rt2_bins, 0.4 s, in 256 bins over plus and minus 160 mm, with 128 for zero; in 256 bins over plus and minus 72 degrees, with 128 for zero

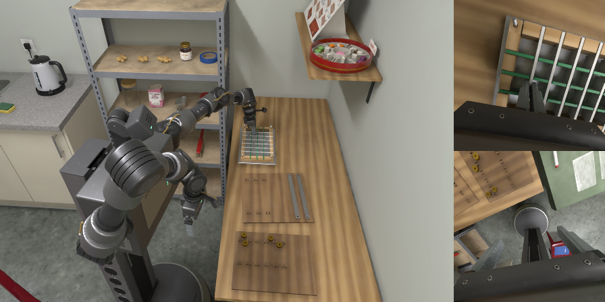R 289 -41 331, 0 0 -100, 0 -100 0, 110. L 327 861 39, 21 4 -98, 18 -98 0, 4. Base. Camera 577 -700 1268, -20 73 -66, 97 25 -1

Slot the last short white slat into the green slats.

0 128 128 128 128 128 128 0 128 128 128 128 128 128 185 128 128 128
